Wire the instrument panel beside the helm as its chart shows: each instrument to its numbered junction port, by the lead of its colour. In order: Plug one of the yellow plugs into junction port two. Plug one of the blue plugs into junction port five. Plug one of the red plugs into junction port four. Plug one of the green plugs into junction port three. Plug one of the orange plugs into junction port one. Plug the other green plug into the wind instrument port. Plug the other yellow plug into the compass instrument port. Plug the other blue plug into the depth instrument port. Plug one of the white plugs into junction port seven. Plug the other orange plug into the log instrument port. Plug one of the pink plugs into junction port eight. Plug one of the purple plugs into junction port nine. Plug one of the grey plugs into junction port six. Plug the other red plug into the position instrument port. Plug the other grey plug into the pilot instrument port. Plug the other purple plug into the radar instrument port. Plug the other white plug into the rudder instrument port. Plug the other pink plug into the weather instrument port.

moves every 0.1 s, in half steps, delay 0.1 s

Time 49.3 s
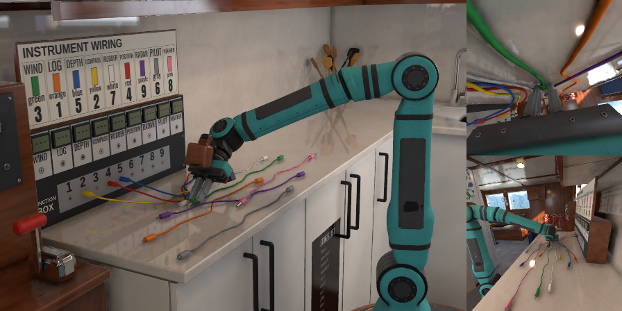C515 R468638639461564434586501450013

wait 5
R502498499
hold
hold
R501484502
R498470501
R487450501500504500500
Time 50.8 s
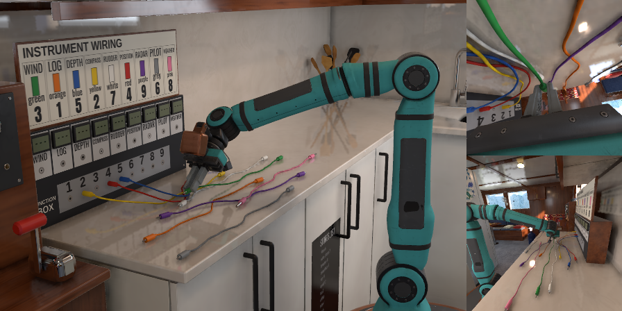C515 R463629639458564436584500445012

R452482486501544502500
R454488486501546502500
R455492488500546503500
R455492487499548501500
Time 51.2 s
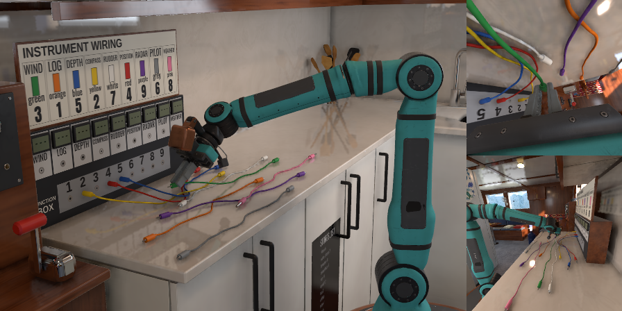C515 R454625637444565449567500426012

R456492488500548500500
R456492487502548501500
R457492487502546501500
R456492485502546501500
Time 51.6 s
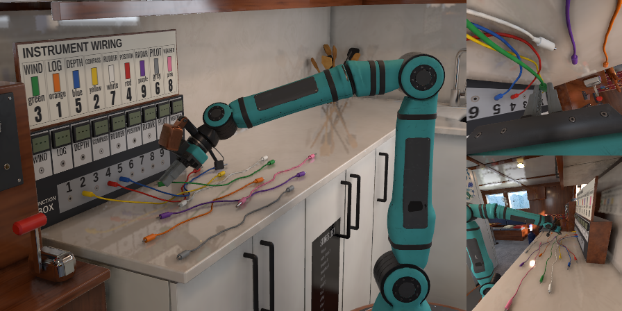C515 R446623635431565467544500410012

R457490485500546500500
R459490485500544500500
R461492484500544500500
R460492485500544500500
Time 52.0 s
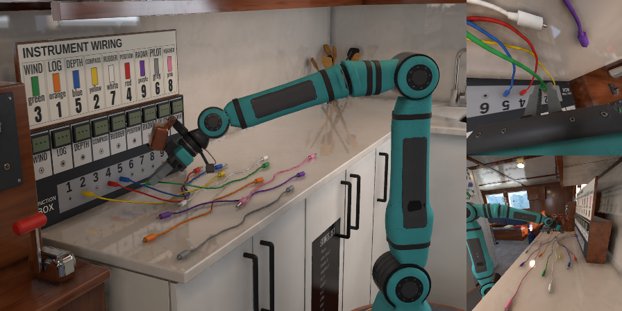C515 R438622633425565486518500402012

R459492485502546502500
R459492488502546502500
R458492487502546502500
R457492488500546500500
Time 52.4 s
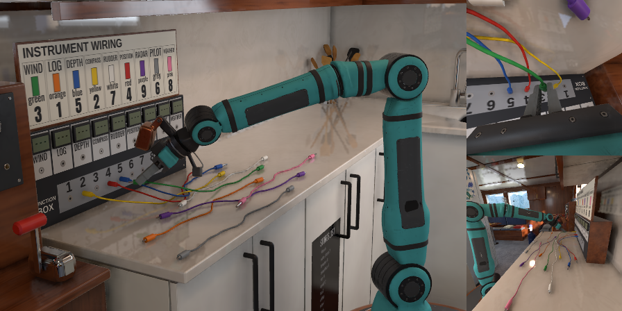C515 R430620631424565507491500400012

R457494487500546500500
R454504494500546500500
R448514501501542502500
R446530515501532502500
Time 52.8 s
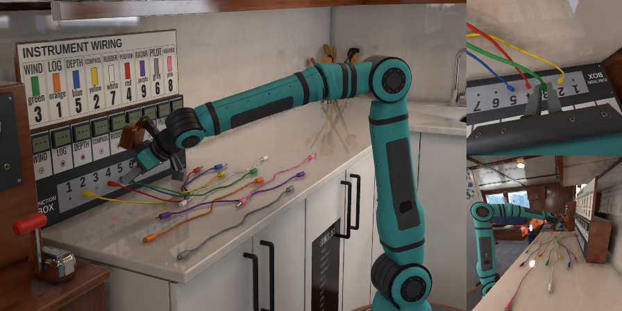C515 R422619630429565527464500407012

R447538523501520502500
R457534525
R466524521
R481512511
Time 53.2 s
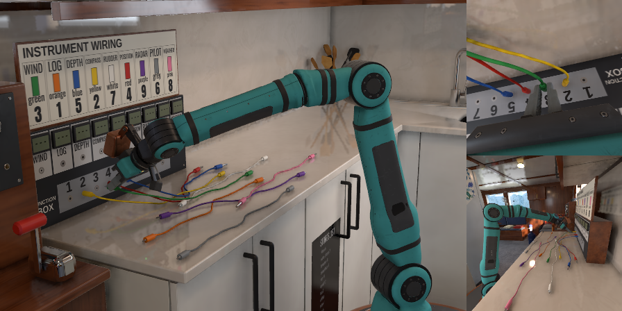C515 R412625633434564538450500413012

hold
hold
hold
hold
R502500499
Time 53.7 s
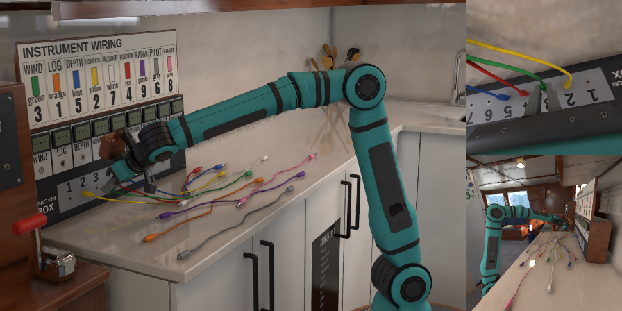C515 R409627635433564538450500413012

R500500500
R498500504500502500500
R494502506
R494502506
R493500504
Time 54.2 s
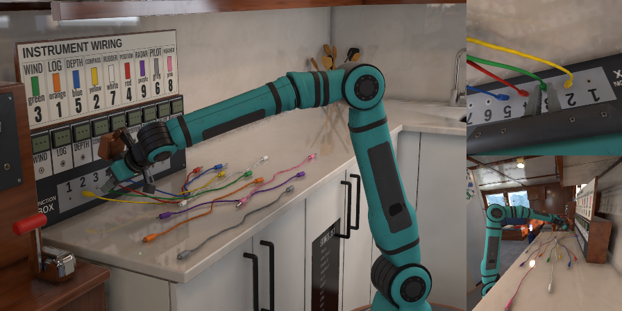C515 R408627636434564539450500414012

R493498504
R493498504
R493500504
R493502504
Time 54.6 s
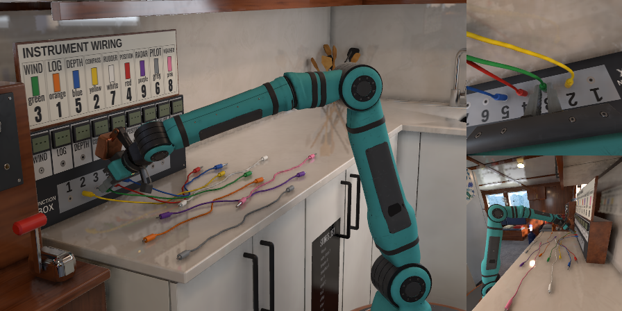C515 R406627637434564539450500414012

R491500505
R491500505
R490500506
R490500506
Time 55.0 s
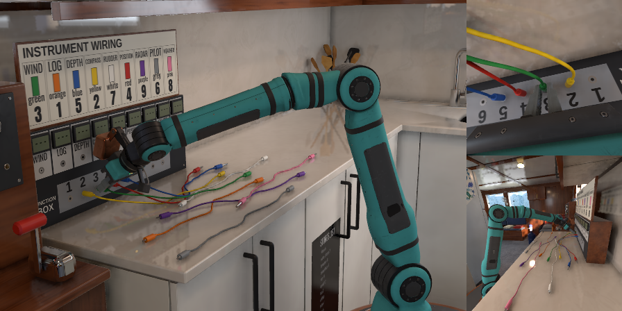C515 R405627638434564539450500414012

R488500507
R490500506
hold
hold
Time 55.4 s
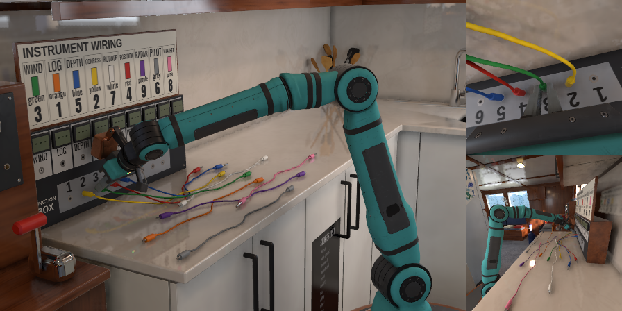C515 R404627638434565539449500414012

R498500501
R502500499501500502514
R502500499501500502511
hold
hold
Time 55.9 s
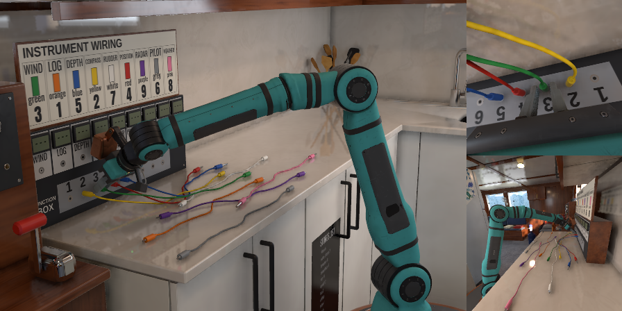C515 R403627639434565539449500414023

hold
hold
hold
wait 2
R505500497
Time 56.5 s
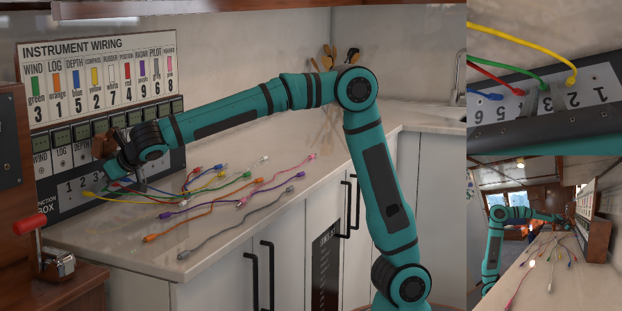C515 R403627639434564539449500414023

hold
hold
hold
R514492492
R526482485
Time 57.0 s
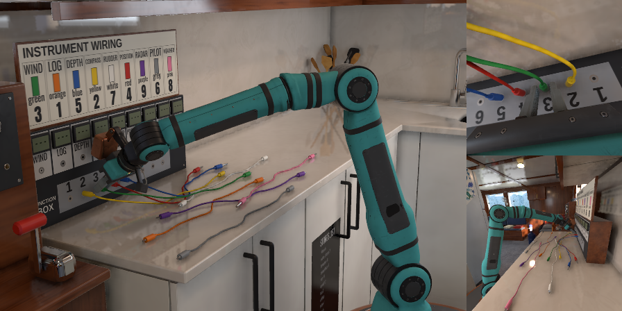C515 R404627638434564539449500414023

R544470472500498500500
R556464460500492500500
R561468450500480500500
R561476445500468500500
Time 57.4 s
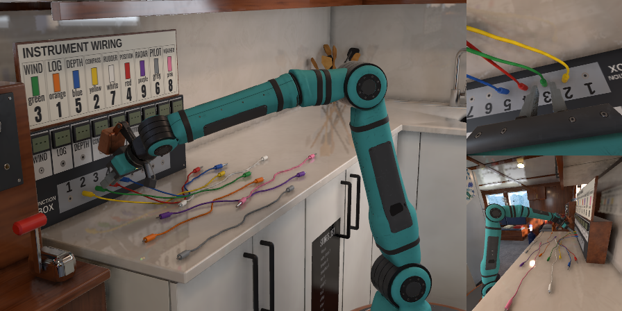C515 R411622634433564537452500412023

R553486447500460500500
R547494450500454500500
R544500453500452500500
R542504453500452500500
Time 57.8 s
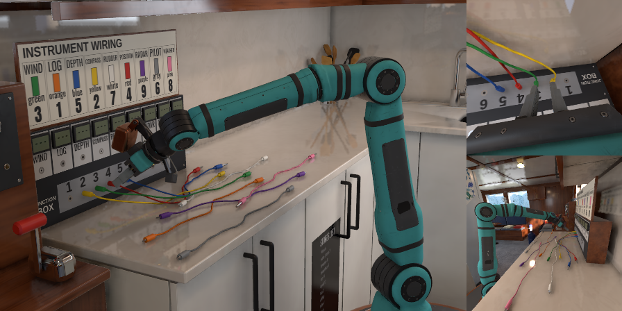C515 R419619625426564520474500403023

R540508452500452498500
R539510451498452498500
R538510453498452500500
R540508454498454500500
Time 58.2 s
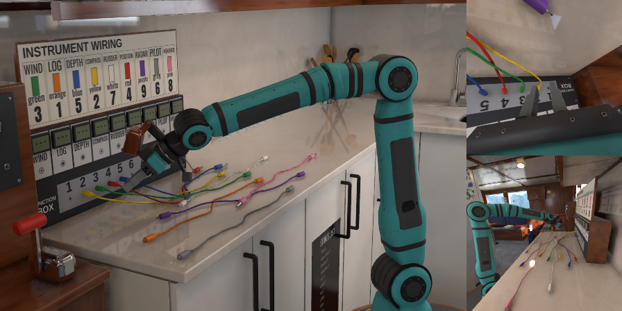C515 R426620617424565498503500400023

R539508452500454500500
R539508451500452500500
R538508453500452500500
R538508452498452499500
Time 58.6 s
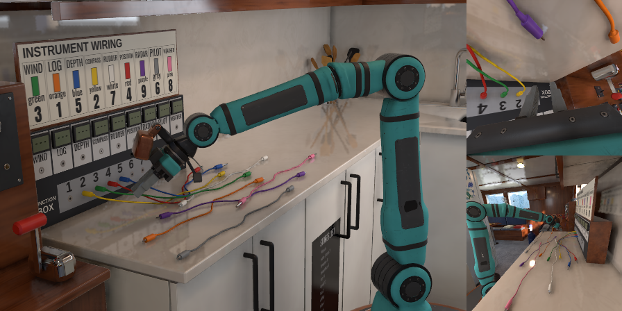C515 R432622609427564477530501405023

R540508455498452499500
R541510452498452499500
R540508453500452500500
R540508452500452500500
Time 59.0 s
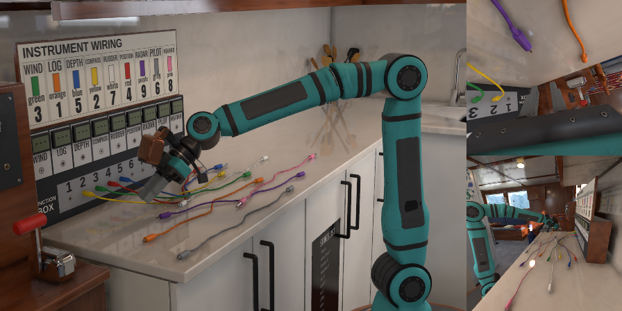C515 R439624602436564457556500417023

R541508453500454500500
R541508454498456499500
R543510453499462499500
R542510451499468499500
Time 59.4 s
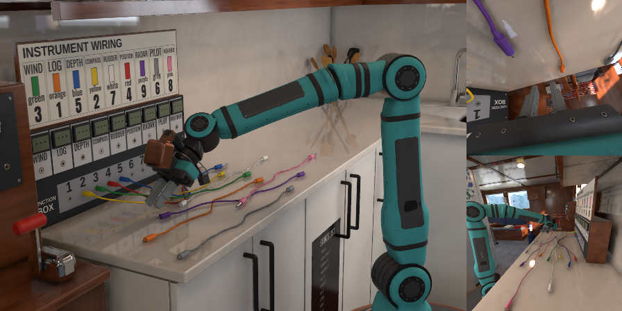C515 R446625594450564442576501435023

R540510454500478500500
R533508463500486500500
R521504478
hold
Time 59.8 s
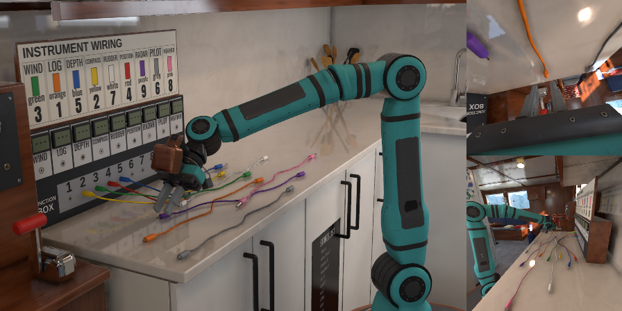C515 R452627587458564436584501445023

hold
hold
R497508488
R490516478500502500500
R482528464
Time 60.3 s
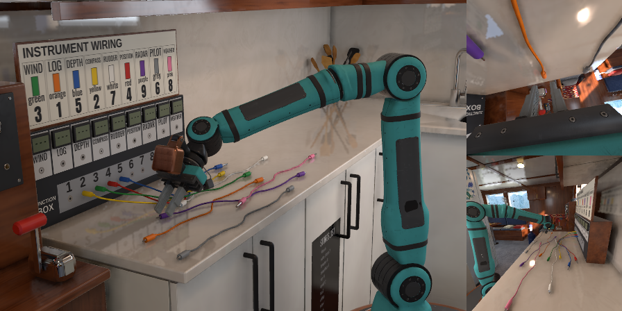C515 R452627586458564436584500446023

R474534457499504498500
R475538454499504498500
R478540459500504500500
R485536471
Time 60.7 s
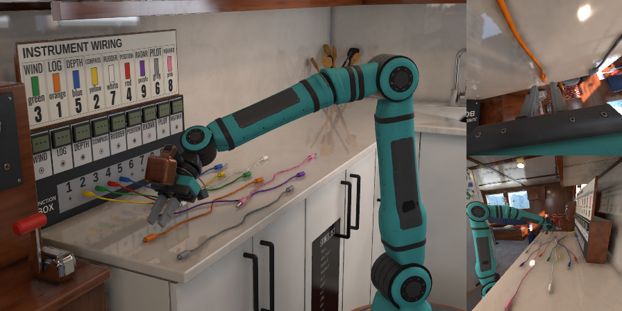C515 R448632579458564436583499444023

R493528483
R499518491
hold
hold
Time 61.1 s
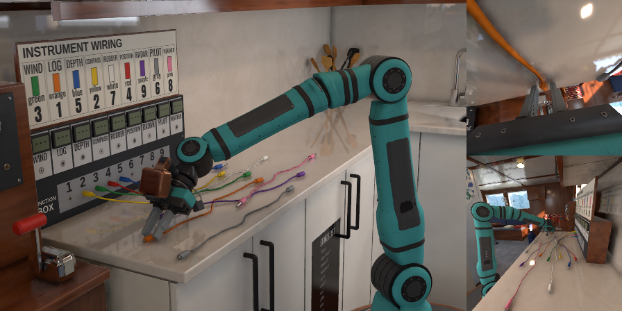C515 R445638576457564437582500443023

R503500498500500500477
hold
hold
hold
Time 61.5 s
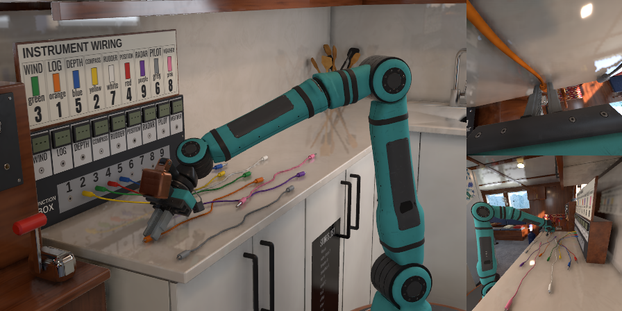C515 R445638576457564437582500443013

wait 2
R502486503
R500470507500502500500
R491450518500506500500
R479444526500512500500
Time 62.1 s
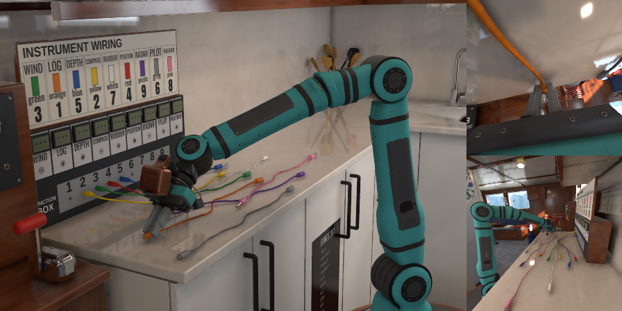C515 R445635577456564437582500443012

R465450534500524500500
R459464535502536499500
R458474533501544502500
R460482530501546501500
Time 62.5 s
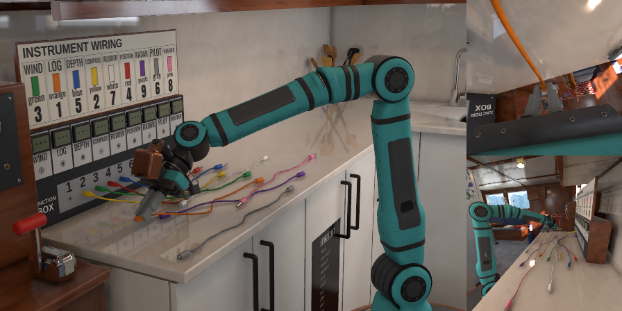C515 R439627583448565444572499431012

R462488530501548501500
R462490528502548501500
R461492529502548501500
R463492529502548501500
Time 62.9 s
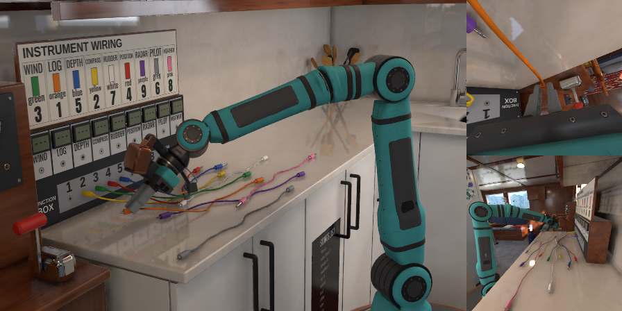C515 R431625588434564461551499414012

R462494527502548501500
R464494527502548501500
R462494529502550501500
R463492529502550501500
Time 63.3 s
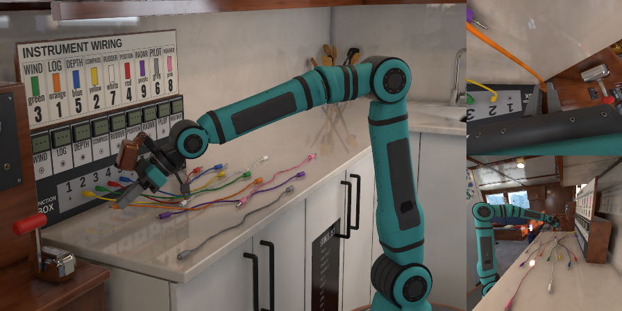C515 R424624594426564481524500403012

R463492529502550500500
R464494529502548500500
R464496530500548500500
R464496530500548500500
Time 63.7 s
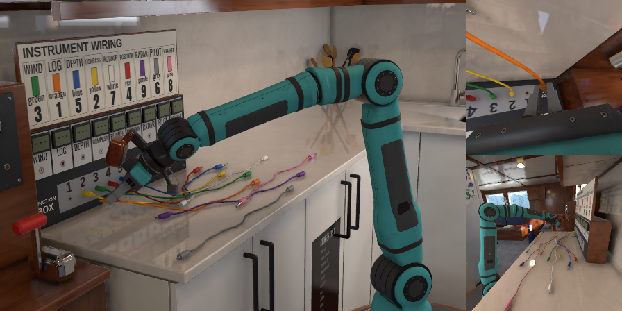C515 R417622600424565504495500400012

R464498529502548500500
R462500530502548500500
R456504533502548501500
R450510536502544501500
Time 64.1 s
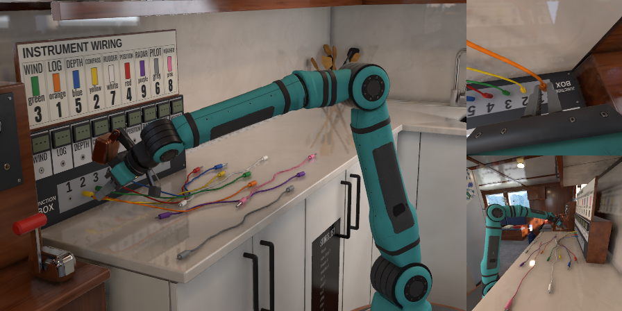C515 R410621605428565525467500406012

R446520538503534501500
R446528536502520499500
R455528531500510500500
R464518522
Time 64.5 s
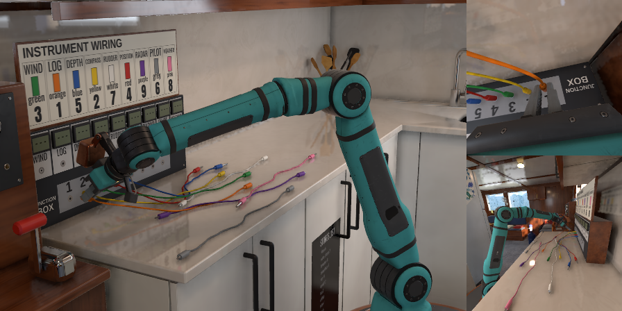C515 R400625612434565538450501413012

R481508511
hold
hold
hold
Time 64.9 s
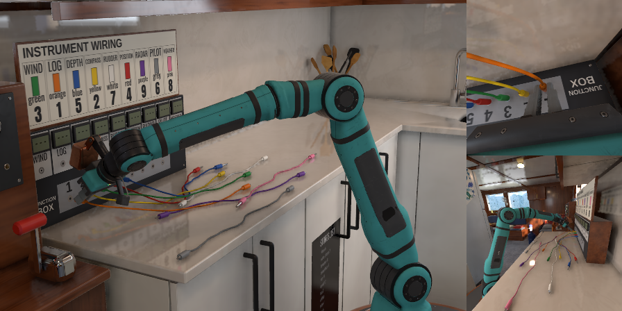C515 R396627614434564539449500414012

hold
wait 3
R500500500
R497502502
R495502503
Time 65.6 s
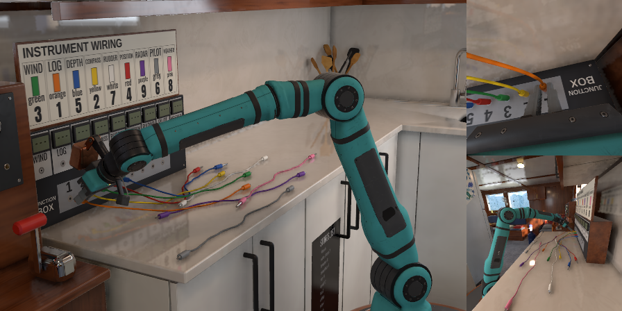C515 R396627614434564539449500414012

R493502504
R493500504
R493500504
R493500504
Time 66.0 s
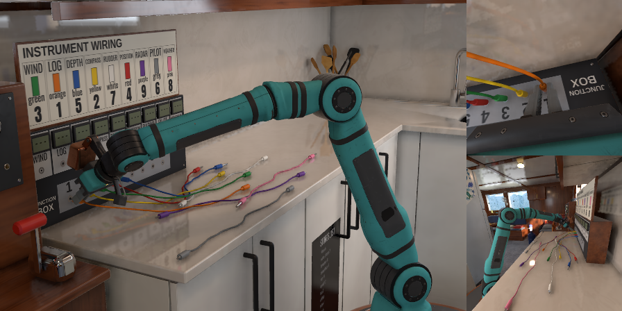C515 R394627615434564539449500414012

R493498504
R493500504
R491500505
R490500506
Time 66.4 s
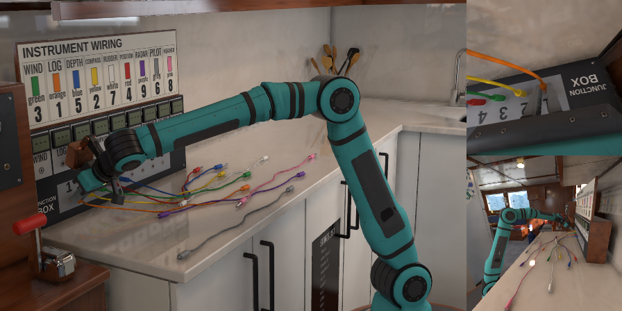C515 R392627616434565539449500414012

R488500507
R490500506
hold
hold
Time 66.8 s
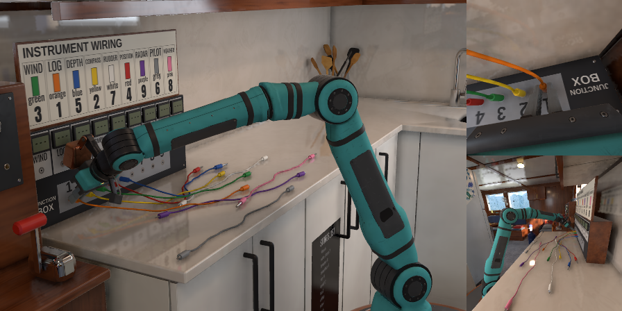C515 R391627617435565539449500414012

hold
hold
R500500500
R503500498501500502515
R503500498501500502511
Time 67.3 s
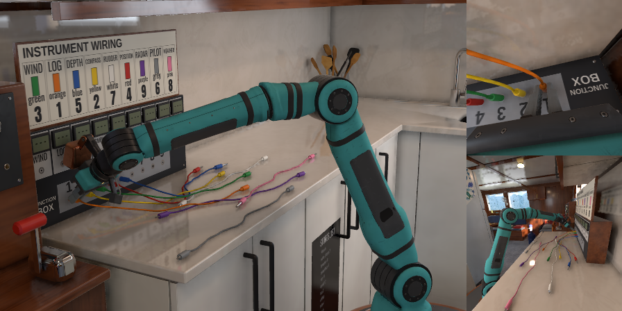C515 R391627617435565539449500414012

hold
hold
hold
hold
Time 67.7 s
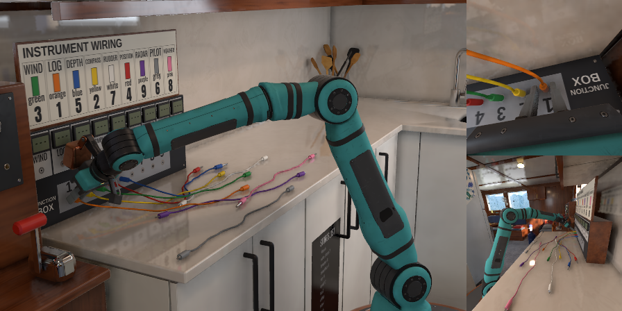C515 R391627617434565539449500414023

hold
R515492494
R526480489
R547466486
